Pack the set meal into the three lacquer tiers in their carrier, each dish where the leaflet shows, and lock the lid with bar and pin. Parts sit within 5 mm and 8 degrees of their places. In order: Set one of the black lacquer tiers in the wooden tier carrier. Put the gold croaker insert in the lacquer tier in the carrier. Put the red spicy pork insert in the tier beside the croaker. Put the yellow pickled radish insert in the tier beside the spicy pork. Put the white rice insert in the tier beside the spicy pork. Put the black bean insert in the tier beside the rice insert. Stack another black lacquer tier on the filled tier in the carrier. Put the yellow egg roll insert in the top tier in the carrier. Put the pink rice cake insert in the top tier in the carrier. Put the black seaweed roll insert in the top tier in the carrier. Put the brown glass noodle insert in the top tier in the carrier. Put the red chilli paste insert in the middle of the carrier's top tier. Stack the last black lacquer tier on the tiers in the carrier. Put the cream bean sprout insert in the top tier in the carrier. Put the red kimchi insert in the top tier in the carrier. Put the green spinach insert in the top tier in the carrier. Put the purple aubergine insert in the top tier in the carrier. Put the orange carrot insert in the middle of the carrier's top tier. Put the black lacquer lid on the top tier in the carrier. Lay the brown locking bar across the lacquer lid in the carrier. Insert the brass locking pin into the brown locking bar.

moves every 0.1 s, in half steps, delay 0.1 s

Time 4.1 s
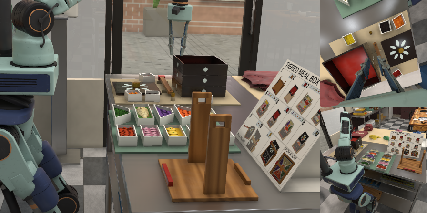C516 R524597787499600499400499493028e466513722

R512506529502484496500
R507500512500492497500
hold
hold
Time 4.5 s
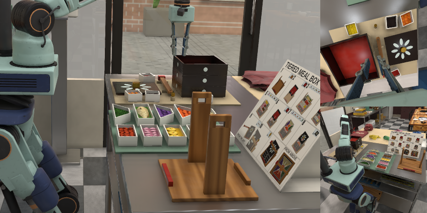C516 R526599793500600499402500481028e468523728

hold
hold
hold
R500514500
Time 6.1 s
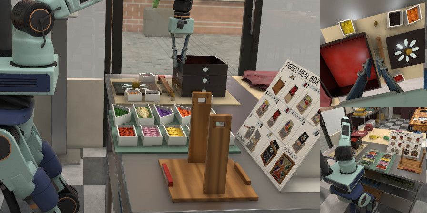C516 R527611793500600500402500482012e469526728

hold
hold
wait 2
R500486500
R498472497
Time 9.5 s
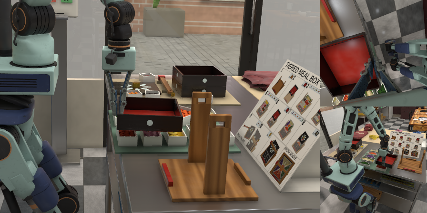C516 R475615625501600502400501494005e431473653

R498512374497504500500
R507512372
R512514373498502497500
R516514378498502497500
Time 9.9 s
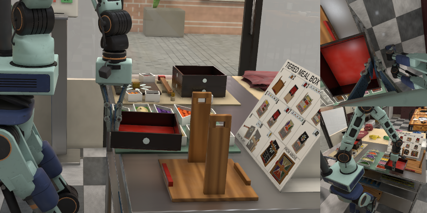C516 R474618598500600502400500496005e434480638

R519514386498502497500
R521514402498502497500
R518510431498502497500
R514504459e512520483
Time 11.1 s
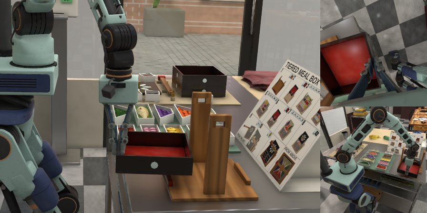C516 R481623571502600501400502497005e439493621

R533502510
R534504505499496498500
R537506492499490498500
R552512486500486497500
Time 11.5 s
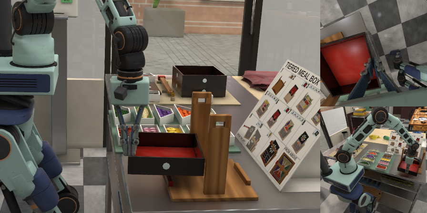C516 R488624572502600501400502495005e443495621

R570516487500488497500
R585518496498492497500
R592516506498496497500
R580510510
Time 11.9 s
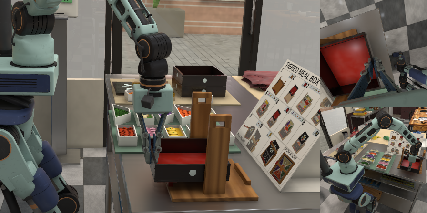C516 R504627570502600501401503487005e450504618

R564506509
R534500505
R511498502
hold
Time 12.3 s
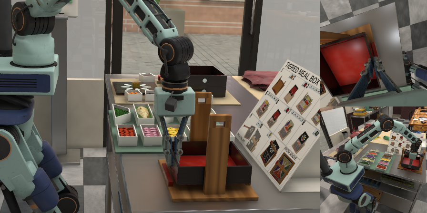C516 R515629571503600501401503487005e458510618

hold
R500500500502500499500
R497504500
R497510500
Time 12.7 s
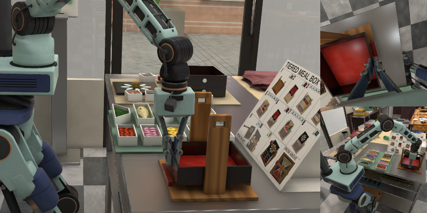C516 R515629571503600501401503487005e457510618

R498514501
R500514500
R500512500
R500508500
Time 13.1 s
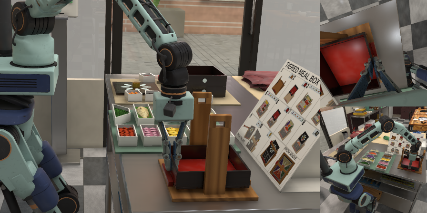C516 R515632571503600501401503487005e458512617

R500506500
hold
hold
R500506500501500502518
hold
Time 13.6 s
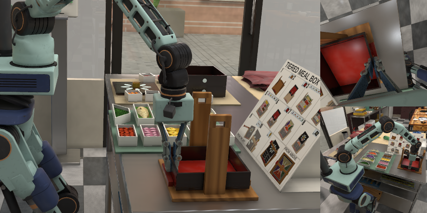C516 R515633571503600501401503487005e458513617

hold
hold
hold
hold
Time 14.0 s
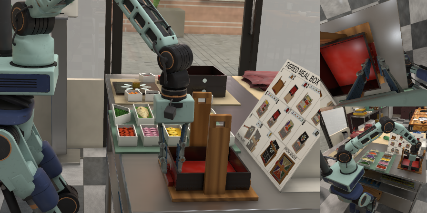C516 R515633571502600502401502487024e459513617

R500492500
R500478500
R500462503500502500500
R499450506500510500500
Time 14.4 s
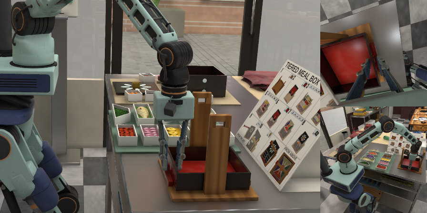C516 R515630571502600502401503487024e458512617

R496454515500524500487
R493470530503542500500
R489484546503554500500
R485488554503558500500
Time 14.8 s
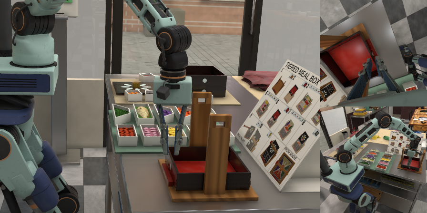C516 R514622576503600502401503510011e456505622

R484488562503558500500
R484490565503556500500
R483492568504556499500
R484494569504558499500
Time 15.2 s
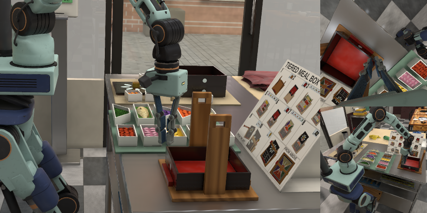C516 R510620590505600502414503552011e455496632

R483496570504558499500e501468554
R482498573503556500500e500470557
R482500573503556500500e495474554
R481502572503556498500
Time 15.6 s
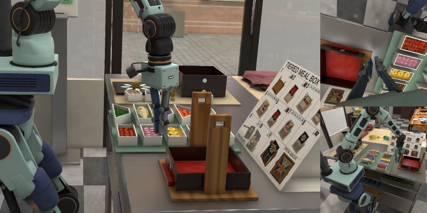C516 R507619605507600502444502583011e455489643

R482502573503558498500
R482502573502558499500
R482504576502556499500
R481504574502556499500
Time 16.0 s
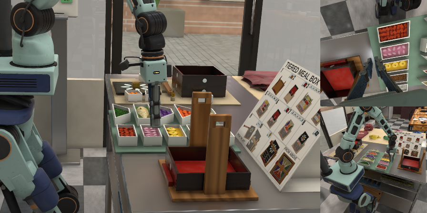C516 R503620622509600499485502599011e452483655

R482506573502556499500
R482506576502558499500
R481506574500558497500
R479506576500558497500
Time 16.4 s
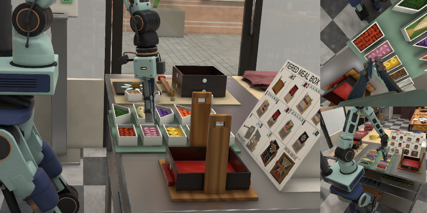C516 R499621638510599496528501596011e451480668

R480508577500558497500
R484508575499558498500
R481508574499558498500
R481508574499558498500
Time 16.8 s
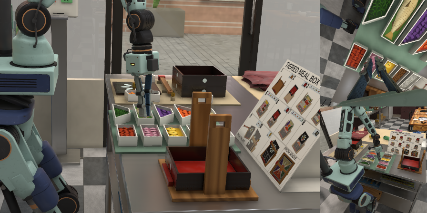C516 R495622654509599491566501575011e448479683

R479510576499558498500
R482510576499558498500
R481510574499556498500
R483510568499550498500
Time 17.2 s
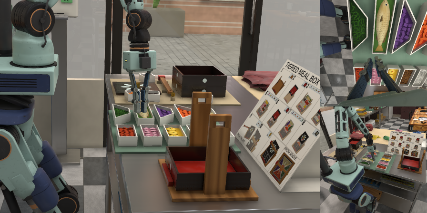C516 R491624671505599486592500540011e445481701

R487508552499540498500e480524570
R492506536499528498500e486518551
R496504521500516500500e492510523
Re498502504
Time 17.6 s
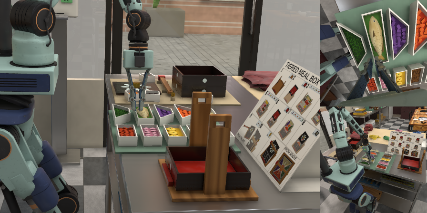C516 R489626681503599484599500515011e441486716

hold
hold
R497512500500500500500
R497524500
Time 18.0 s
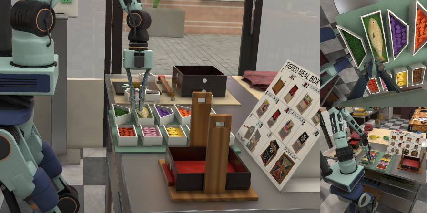C516 R489626681502599484599500513011e441486716

R498528501
R500524500500500500489
R501514502
R504504502
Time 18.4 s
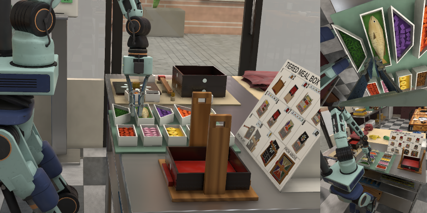C516 R488632681502599484599500513006e445489717

R503500500
hold
hold
R500486500
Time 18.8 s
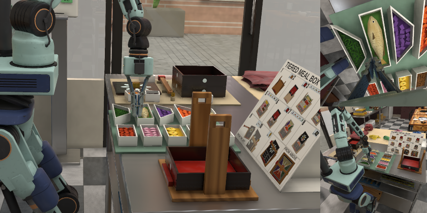C516 R489632681502599484599500513002e446489717

R500468500
R500440500
R501424492
R504438452
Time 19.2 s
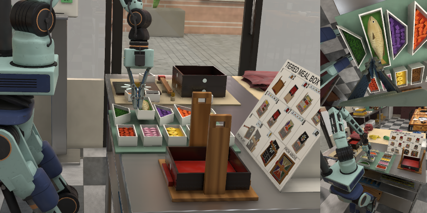C516 R489623681502599484599500513002e440486716

R506466408
R509486383
R509490376
R508492371
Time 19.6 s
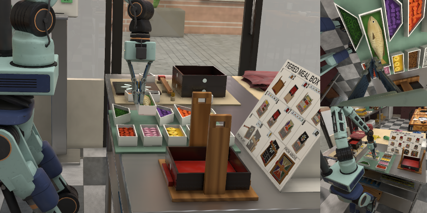C516 R490616661502599485599500513002e439481706

R508494374
R508494374
R506494378
R508494374
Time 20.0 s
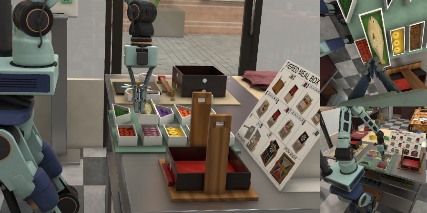C516 R491614634502599485599500513002e449481691

R508494374
R506496375500500500500e540524430
R506494375e540528430
R508496371e535530424
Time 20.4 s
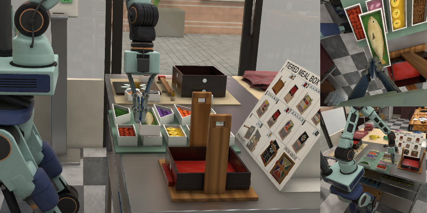C516 R493613606501599485599501513002e458485676

R509496373e530534420
R512496376e528540421
R519496378
R535500384
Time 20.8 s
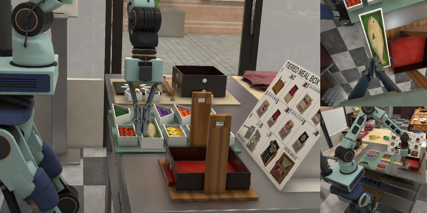C516 R495613578501599485599501513002e466493658

R552504396
R581506434
R604508472
R604506499
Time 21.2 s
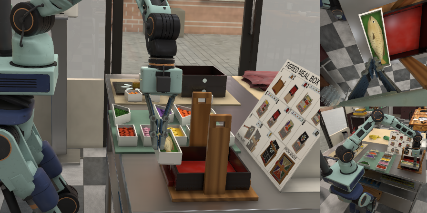C516 R508614560501599485599501513002e473507643

R597504509
R588504511
R587504512
R584504512
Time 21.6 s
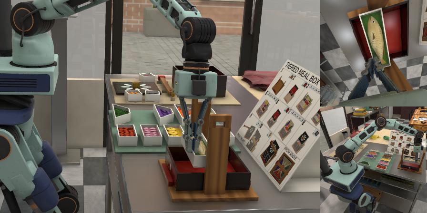C516 R529615561501599484599501514002e479519641

R580502513500500497500
R562502509
R539500506
R518498501
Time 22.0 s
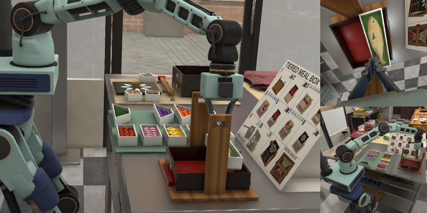C516 R544616563501599484599501513002e483532637

hold
R500500500
R500500500502500499500
hold
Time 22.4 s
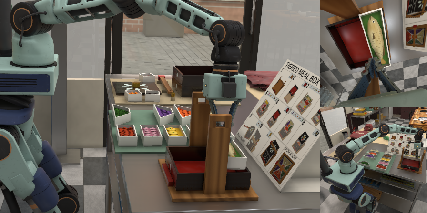C516 R546616563502599484599500514002e483534636

R500496500
R501490502495500496500
R502486503490500493500
R502492506
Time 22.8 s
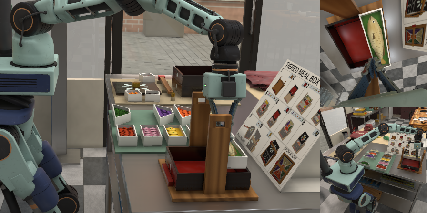C516 R546615563504598482599499514002e483533637

R501504502
R500514500
R500514503
R501510504
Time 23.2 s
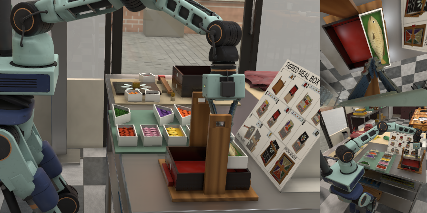C516 R546617564505598480599498514002e483530640

R500510503
R500512500504500499500
R500516500507500500500
R500524497507500500500
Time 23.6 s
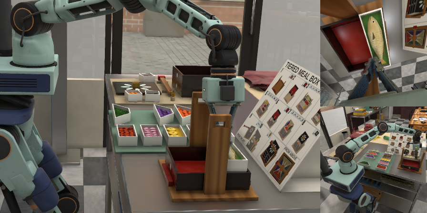C516 R546619564505598481599497514002e484531640

R503532498507500500500
R505528496
R502524499
R501516502
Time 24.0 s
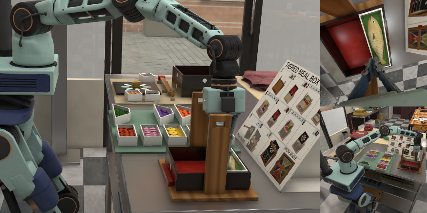C516 R547626564505599485599497514002e483537635

R501512502
R500506500
hold
R500500500
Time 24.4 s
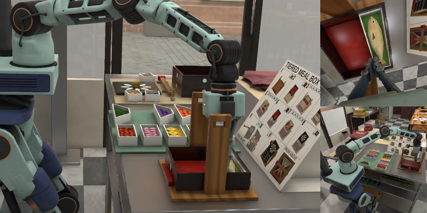C516 R547628564505599485599497513002e484538635

hold
R500502500500500500510
R500502500500500500505
hold
R500502500
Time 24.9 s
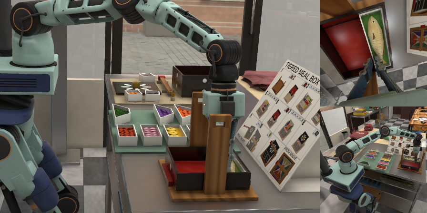C516 R547628564505599485599497514014e484538635

R499498498
R500488500
R497472502
R474452512504500502500e497456520
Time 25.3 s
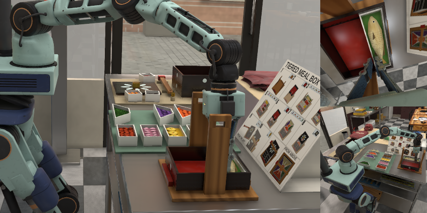C516 R547627564505599485599497513011e483538635

R448444527510500503500
R423450548510500503500
R406466568508500504500
R403484581506498505500
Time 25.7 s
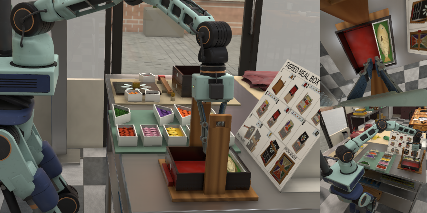C516 R537616569504599490599497513011e481522642

R404494585505498504500
R407502590505500504500
R411508595505500504500e464436559
R417516595504500505500
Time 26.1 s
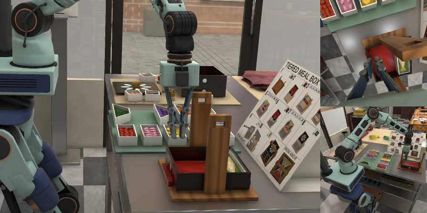C516 R516615588504600493599497513011e473501657

R416520598504500505500
R420522600505500504500
R422524599505500504500
R422526599505500504500
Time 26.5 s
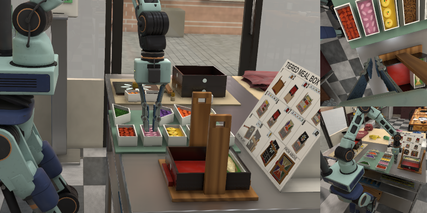C516 R499618609502600496599498513011e464490667

R423524598505500504500
R431522587
R438520577504500502500
R456514555
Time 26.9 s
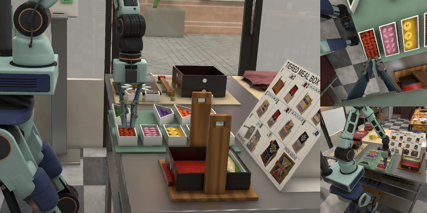C516 R482624630501600498599499513011e455482674

R472508533
R489504516
hold
R500500500501500502500
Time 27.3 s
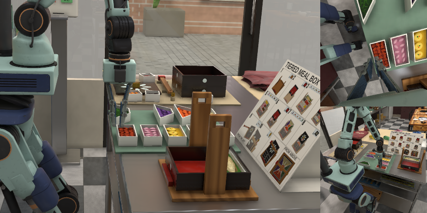C516 R475626638501600499599499513011e451480675

hold
R500502500
R503512500
R503524500
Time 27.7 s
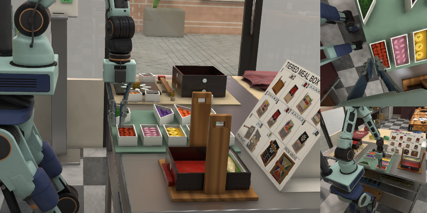C516 R475626638500600500599500513011e452480675

R500528500501500502500
R500524500
R500516500
hold
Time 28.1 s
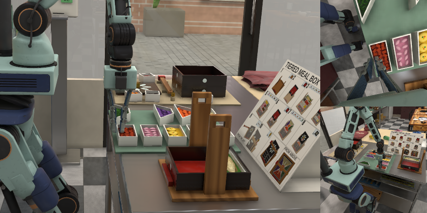C516 R476632638499600500599501513011e456483672

R500502500500500500489
hold
R500500500
hold
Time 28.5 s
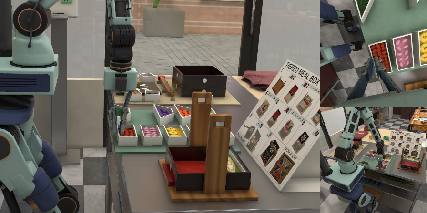C516 R476632638499600500599501513005e457484672

hold
hold
hold
hold
R500486500
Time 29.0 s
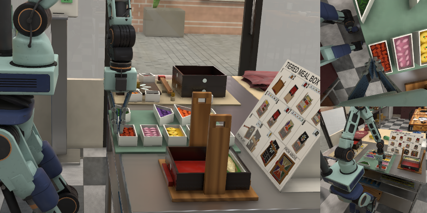C516 R476632638499600500599501513002e457484672

R500468500
R500442500
R504426492
R520438460
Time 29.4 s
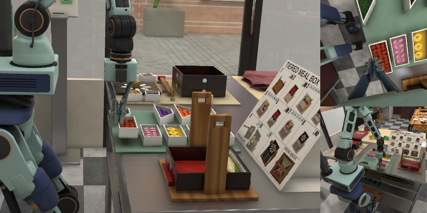C516 R476623638500600501599500513002e451480675

R540462423500500500500e518510487
R554480399e548530471
R561484392
R558488391
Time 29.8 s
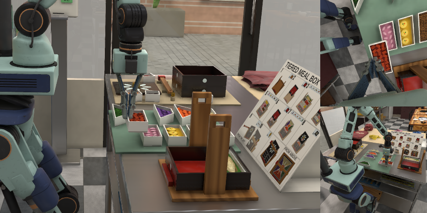C516 R485615621499600501599501513002e452481674

R560488390
R559490393
R564492392499500498500
R569498396
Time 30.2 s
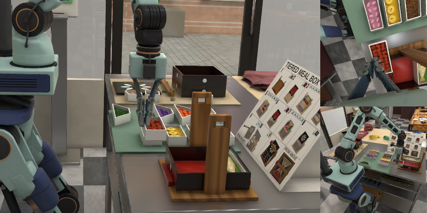C516 R498612597499600501599501513002e464491662

R574500399
R585502406
R593508420
R596512441
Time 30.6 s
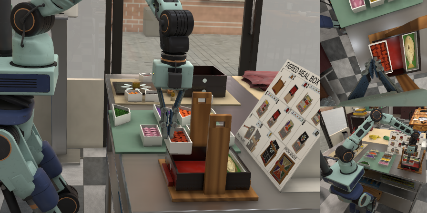C516 R514613576498600502599502514002e474506647

R590514457499500496500
R565510474
R541504484
R521500494
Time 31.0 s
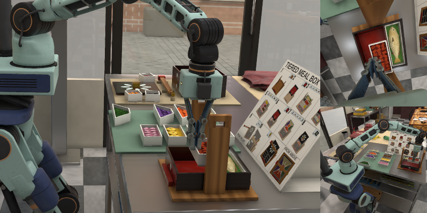C516 R530616568499600502599501514002e478524635

hold
hold
R501498502
hold
